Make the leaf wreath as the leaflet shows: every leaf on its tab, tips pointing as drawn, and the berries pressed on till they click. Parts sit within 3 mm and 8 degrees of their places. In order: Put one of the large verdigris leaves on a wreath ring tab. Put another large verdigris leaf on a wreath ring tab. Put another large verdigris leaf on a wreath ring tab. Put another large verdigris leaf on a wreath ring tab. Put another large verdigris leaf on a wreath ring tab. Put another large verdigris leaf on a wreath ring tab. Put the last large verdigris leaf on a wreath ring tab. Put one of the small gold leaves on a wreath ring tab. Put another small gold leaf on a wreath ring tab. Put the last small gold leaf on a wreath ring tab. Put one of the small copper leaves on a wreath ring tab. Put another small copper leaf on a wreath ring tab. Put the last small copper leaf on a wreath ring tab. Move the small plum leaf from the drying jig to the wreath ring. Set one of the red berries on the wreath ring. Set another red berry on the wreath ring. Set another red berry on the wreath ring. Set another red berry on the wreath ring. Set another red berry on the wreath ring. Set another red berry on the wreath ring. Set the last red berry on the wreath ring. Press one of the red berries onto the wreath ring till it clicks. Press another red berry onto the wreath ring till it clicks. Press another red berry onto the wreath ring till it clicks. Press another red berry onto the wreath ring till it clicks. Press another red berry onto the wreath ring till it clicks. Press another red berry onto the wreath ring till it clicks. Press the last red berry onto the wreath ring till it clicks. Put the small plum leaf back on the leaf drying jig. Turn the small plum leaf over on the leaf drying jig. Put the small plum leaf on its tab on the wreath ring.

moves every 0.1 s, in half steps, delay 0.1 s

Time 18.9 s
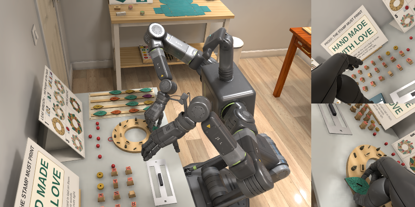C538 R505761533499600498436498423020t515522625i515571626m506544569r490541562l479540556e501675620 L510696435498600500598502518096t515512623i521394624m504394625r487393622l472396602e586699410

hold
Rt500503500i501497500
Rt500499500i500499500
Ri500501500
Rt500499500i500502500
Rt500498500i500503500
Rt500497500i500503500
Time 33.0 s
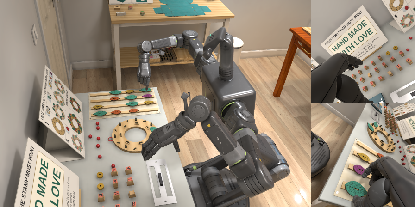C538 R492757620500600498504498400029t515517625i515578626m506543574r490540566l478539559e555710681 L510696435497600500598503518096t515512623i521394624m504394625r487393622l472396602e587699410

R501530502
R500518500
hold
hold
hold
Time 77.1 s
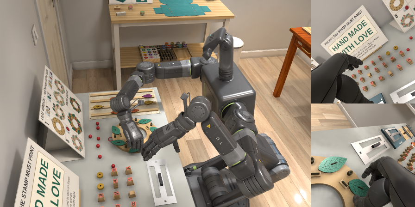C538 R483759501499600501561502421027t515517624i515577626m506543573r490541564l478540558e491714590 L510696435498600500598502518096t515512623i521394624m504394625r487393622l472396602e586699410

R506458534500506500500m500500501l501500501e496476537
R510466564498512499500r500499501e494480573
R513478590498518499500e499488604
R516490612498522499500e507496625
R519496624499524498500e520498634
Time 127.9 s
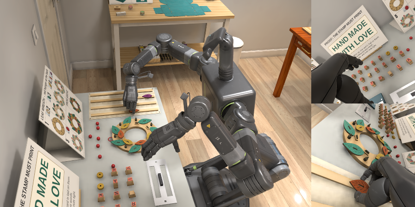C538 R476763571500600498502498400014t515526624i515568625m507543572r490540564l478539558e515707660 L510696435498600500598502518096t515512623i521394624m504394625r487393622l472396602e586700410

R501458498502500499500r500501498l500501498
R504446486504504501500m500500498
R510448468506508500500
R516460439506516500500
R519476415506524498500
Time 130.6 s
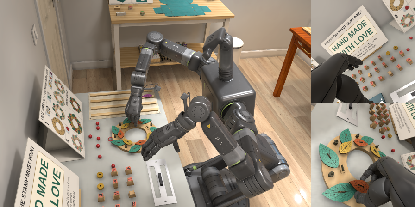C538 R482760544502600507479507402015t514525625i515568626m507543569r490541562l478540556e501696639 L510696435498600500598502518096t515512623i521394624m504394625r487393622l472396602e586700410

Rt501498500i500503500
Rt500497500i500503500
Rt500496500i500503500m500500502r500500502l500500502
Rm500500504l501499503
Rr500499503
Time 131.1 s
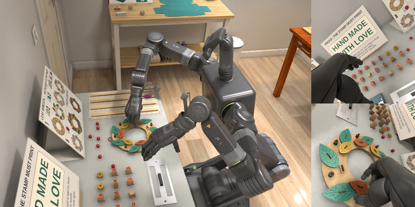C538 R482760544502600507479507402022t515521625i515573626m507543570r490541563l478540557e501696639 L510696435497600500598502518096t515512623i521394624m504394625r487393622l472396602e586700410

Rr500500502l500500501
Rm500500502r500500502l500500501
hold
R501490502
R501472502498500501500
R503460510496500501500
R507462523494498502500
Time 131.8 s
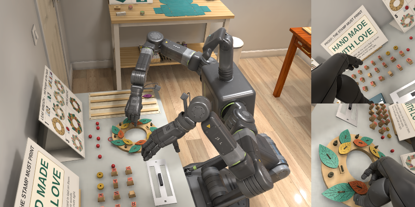C538 R482758544502600507479507402023t515520625i515573626m507543574r490541566l479539559e501695639 L510696435498600500598502518096t515512623i521394624m504394625r487393622l472396602e586700410

R512472549496496501500
R515482575496492501500e544508564
R519488596496490501500e561514582 Le500498500
R524496612496488501500e576526590
R526494619498486501500e586530590
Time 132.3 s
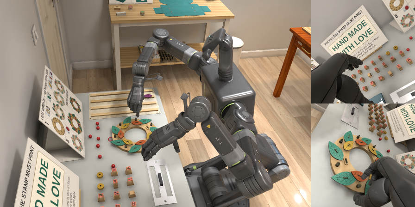C538 R484752557500600503484503401023t515520625i515573626m507543574r490541566l479539559e510696653 L510696435498600500598502518096t515512623i521394624m504394625r487393622l472396602e586700410

R527500621498486499500e593534584
R525500622498486499500e596532572
R524500620498486499500e600530565
R526502618498486499500
R523504610498488499500
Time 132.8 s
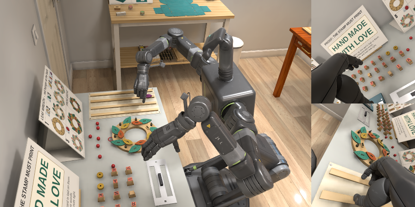C538 R490752586499600500495500400023t515520625i515573626m507543574r490541566l479539559e533704673 L510696435498600500598502518096t515512623i521394624m504394625r487393622l472396602e586700410

R519510588498490499500
R512514563
R506518536499496498500
R503518516
R501514504
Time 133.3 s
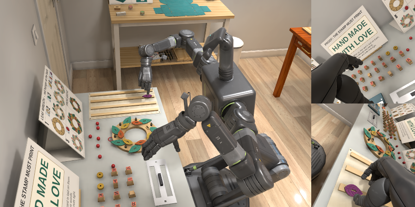C538 R494754605500600497502497400023t515520625i515573626m507543574r490541566l479539559e549709680 L510696435497600500598503518096t515512623i521394624m504394625r487393622l472396602e586700410

hold
hold
hold
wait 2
R499498498
hold
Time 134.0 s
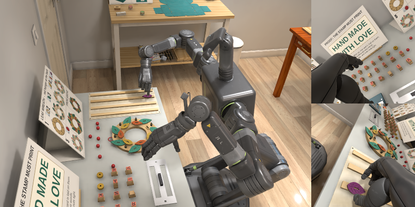C538 R494756606500600498503498400023t515520625i515573626m507543574r490541566l479539559e549709680 L510696435497600500598503518096t515512623i521394624m504394625r487393622l472396602e586700410

hold
hold
R500516500
R499532498
R500538500
R500528500
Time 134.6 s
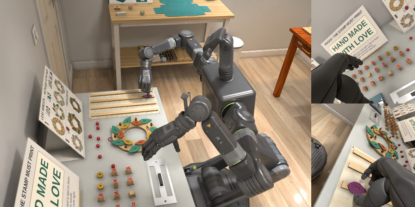C538 R494759605500600498503498400023t515520625i515573626m507543574r490541566l479539559e549709679 L510696435497600500598503518096t515512623i521394624m504394625r487393622l472396602e586700410

R502516501
hold
hold
R500498500
hold
Rt500506500i500493500
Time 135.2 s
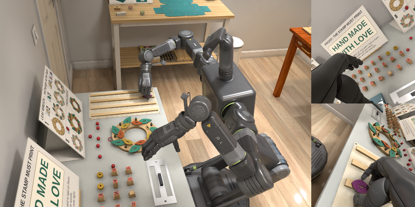C538 R494763605500600498503498400023t515520625i515573626m507543574r490541566l479539559e549710679 L510696435497600500598503518096t515512623i521394624m504394625r487393622l472396602e586700410

hold
Rt500506500i500493500
Rt500505500i500493500
Rt501504499i501494499m499500499r500500499
Ri501495498m500500497r500500498l500500498
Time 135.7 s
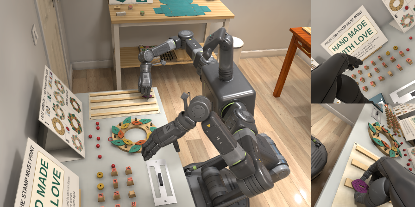C538 R494763605500600498503498400015t515525625i515567627m507543574r490541566l479539559e549710679 L510696435497600500598503518096t515512623i521394624m504394625r487393622l472396602e586700410

R500488500m500500497r500500497
R500468500498500501500m500500497r500500497l500500498
R500452494498494501500
R502448485498486501500
R502456464498470501500
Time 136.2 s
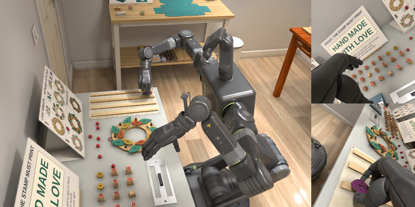C538 R494757604500600497505497400015t515525625i515566625m506543570r490541562l478539557e549709679 L510696435497600500598503518096t515512623i521394624m504394625r487393622l472396602e586700410

R500468444498454501500m500500499l501501499
R501482425498438499500e397470453
R502492412498426499500
R502496406498422499500
R503500403499420498500
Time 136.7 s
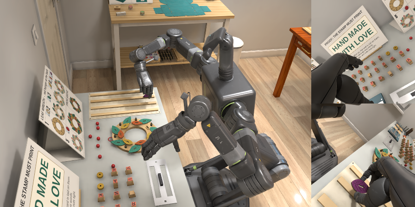C538 R494751588502600495550495413015t515525625i515566625m506543569r490541562l479540556e530704671 L510696435497600500598503518096t515512623i521394624m504394625r487393622l472396602e586700410

R503500403499420498500e382486386
R503500403498420501500e393488375
R503498403498420499500e407486366
R504498405499420498500
R504496405499420498500
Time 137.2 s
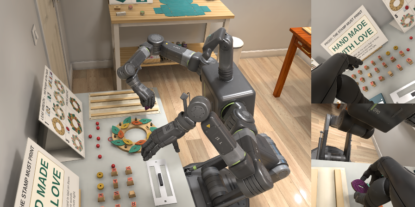C538 R495752564506600497593493465015t515525625i515566625m506543569r490541562l479540556e502701643 L510696435498600500598502518096t515512623i521394624m504394625r487393622l472396602e586700410

R504500405500420500500
R504500407500424500500e464502346
R505506415500428500500e481498354
R503512432500442500500
R503518451499458498500
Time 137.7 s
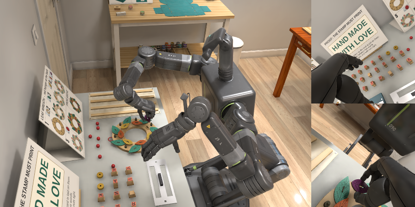C538 R496752542508600502595492529015t515525625i515566625m506543569r490541562l479540556e491701606 L510696434498600500598502518096t515512623i521394624m504394625r487393622l472396602e586700410

R503524474500478500500
R500524492500490500500
R500518500
Rt499505499
hold
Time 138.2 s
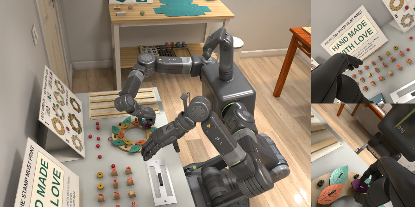C538 R496758537509600504590491543015t515525625i515566625m506543569r490541562l479540556e491704593 L510696435498600500598502518096t515512623i521394624m504394625r487393622l472396602e586699410

hold
hold
hold
R502498506
hold
hold
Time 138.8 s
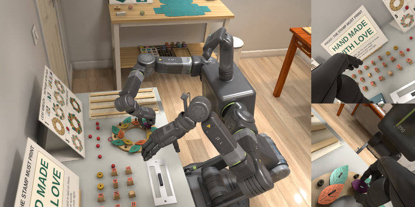C538 R496758537508600504590491542015t514525625i515566625m506543569r490541562l479540556e491705594 L510696435497600500598503518096t515512623i521394624m504394625r487393622l472396602e587699410

hold
R501498504500504500500
R499500504500508500500
R499504504
R501506502
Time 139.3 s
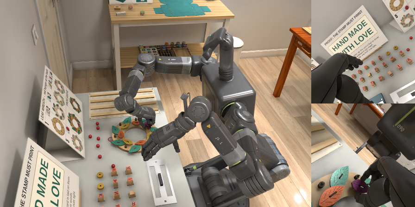C538 R496758537508600504591491539015t514525625i515566625m506543569r490541562l479540556e491705595 L510696435497600500598502518096t515512623i521394624m504394625r487393622l472396602e586699410

R502506501
R502506501t501505499i500497499
hold
hold
hold
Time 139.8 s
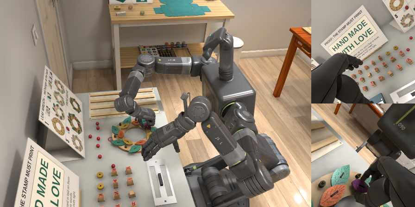C538 R496760537509600504592491539015t515525624i515567625m506543569r490541562l479540556e491706595 L510696435498600500598502518096t515512623i521394624m504394625r487393622l472396602e586699410

Rt501503500 L504498491
R501494502t500501500i500499500 L507498475
R501480502498502501500t500499500i500501500e501484502 L512498449
R501462502496502499500t500499500i500502500 L517496429
R492452502494510500500t500498500i500502500 L518496418
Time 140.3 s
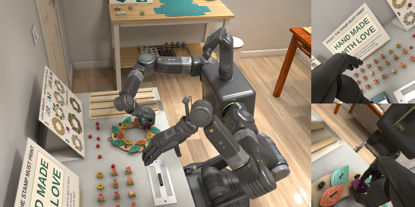C538 R495758537508600503592491539017t515524625i515568625m506543569r490541562l479540556e491705595 L511696428498600500598502518096t515512623i521394624m504394625r487393622l472396602e589700410

R481452499494522500500t500497500i500502500 L518496420
R459464493494542502500i500503500m500500501r500500501l500500501 L513498438
R441478490494560502500m500500502r500500502l500500502e500494521 L509498458
R428490488494574502500m500500502l500499503e499498525 L503498482
R421494485492582502500m500500502r500500502e501498531 L503496495
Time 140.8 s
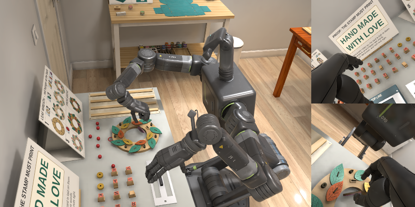C538 R486749535508600496599493508021t515521625i515572625m506543571r490541563l479540557e491701599 L514696411498600500598502518096t515512623i521394624m504394625r487393622l472396602e594703409

R416496483493586504500m500500502r500500502
R418496482493586504500m500500502l500500501
R418500482495586506500m500500502e503502532
R415498481495588506500e503494530
R417498480496588507500e501490525
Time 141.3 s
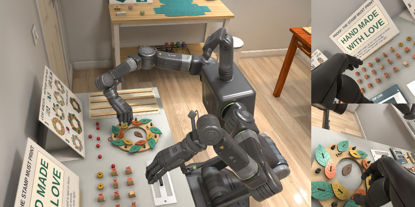C538 R465749530499599489580494440021t515521625i515572625m506543574r490540565l479539559e491702607 L514696411498600500598502518096t515512623i521394624m504394625r487393622l472396602e594703409

R417498480496588507500e505486526
R417498480498588507500e504480513
R417498480498588507500e502474501
R419498478500586508500e505466488
R418498476500586508500e506456469
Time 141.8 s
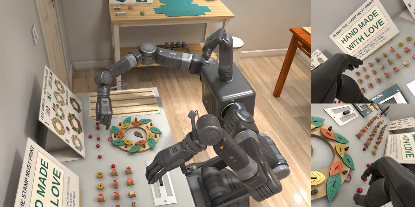C538 R444749525487599493519496402021t515521625i515572625m506543574r490540566l479539560e492698611 L514696411498600500598502518096t515512623i521394624m504394625r487393622l472396602e594703409

R425504478502580508500
R432510480502572508500
R450520485502554508500
R466528491502536508500e499500461
R484532496504518505500e497514476
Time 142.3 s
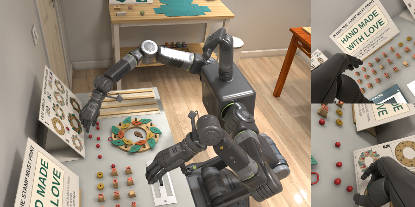C538 R427752520481598505461497408021t515521625i515572625m506543574r490540566l479539560e493689600 L514696411498600500598502519096t515512623i521394624m504394625r487393622l472396602e594703409

R496530499
R502516501
hold
hold
hold
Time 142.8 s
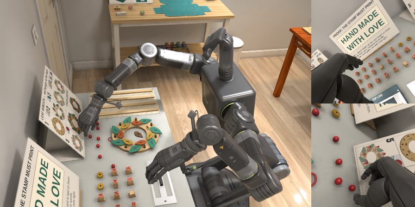C538 R426757520480598507457498410021t515521625i515572625m506543574r490540566l479539560e492692598 L514696411497600500598503518096t515512623i521394624m504394625r487393622l472396602e594703409

hold
R503514503t500502500i500498500
R505530503t500505499i500496499m500500499r500500499l500500499e495528506
R506540505t500503500i500498500m500501500r500500501l501500500
R503530503t500502500i500499500r500500501
R501516502t500503500i500498500m500500499r500500499l500500499
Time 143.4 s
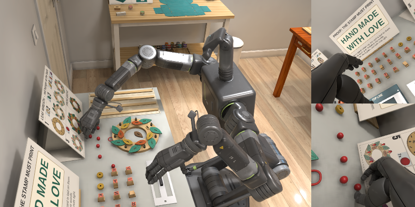C538 R426763520480598507457498410017t515525624i515570625m507544573r490540566l479539559e492695598 L514696411498600500598502518096t515512623i521394624m504394625r487393622l472396602e594703409

Rt501500500i500501500m500500501r499500500l500499500
Rt500504499i500497499m500500499r500500499l500500499
Rt500499500i500499500m500500501r500500501l500500501
Rt500502500i500498500l500501500
Rt500500501i500501501l500500501
Rt500504500i500497500
Rt500505500i500496500
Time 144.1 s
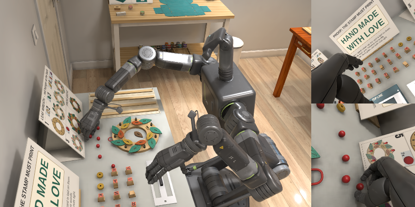C538 R426764520480598507457498410014t515527625i515569625m507543574r490540566l479539560e491697598 L514696411497600500598502518096t515512623i521394624m504394625r487393622l472396602e594703409

Rt500505500i500495500
Rt500504500i500496500
Rt500504500i500496500
Rt499504500i500495500
Rt500502499i500498499
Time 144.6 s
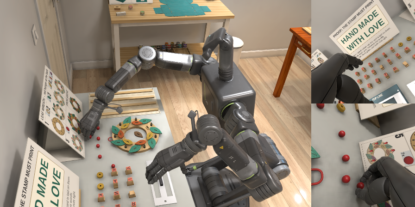C538 R426764520480598507457498410005t515533625i515563626m507543574r490540566l479539560e491697598 L514696411498600500598502518096t515512623i521394624m504394625r487393622l472396602e594703409

Rt500503499i500497499m500500498r500500498l500500498
Rt501506499i501495499m500500497r500500497
R503484503t501506499m500500497r500500497l501500497
R503458503m500500497r500501498l501501498
R508436506
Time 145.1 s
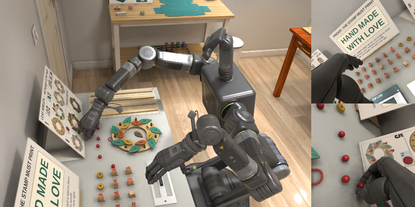C538 R426763520480598507457498410004t515534625i516562626m507544571r490540563l479539557e491696598 L514696411498600500598502518096t515512623i521394624m504394625r487393622l472396602e594703409

R520428511
R542440523e515444537
R563458538e522432554
R585478550
R600492559499502498500
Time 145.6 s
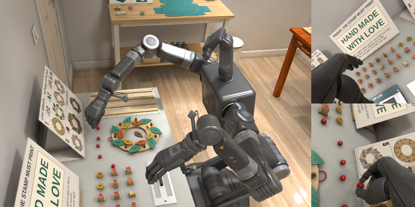C538 R435750525479598507457497410003t515534625i516562626m507544570r490541562l479540556e494685606 L514696411498600500598502518096t515512623i521394624m504394625r487393622l472396602e594703409

R607496561e533458580
R609500562e531480585
R609500560e530496591
R607498561
R605500559
